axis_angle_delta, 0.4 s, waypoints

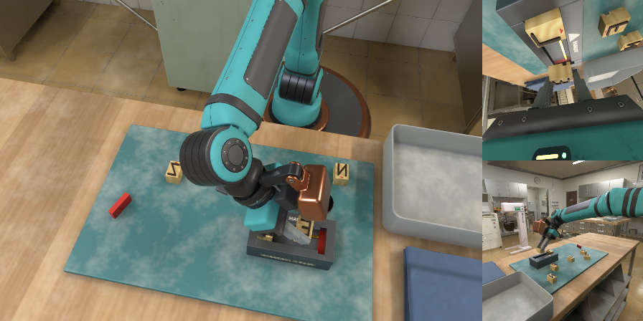R 763 118 114, -6 67 -74, -100 -6 4, 39. Camera 1080 98 745, -54 -17 -82, -30 95 1

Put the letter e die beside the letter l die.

position: 0.0 -3.1 -1.6; rotation: 0.01 0.23 0.97 2.7; gripper: 2.9
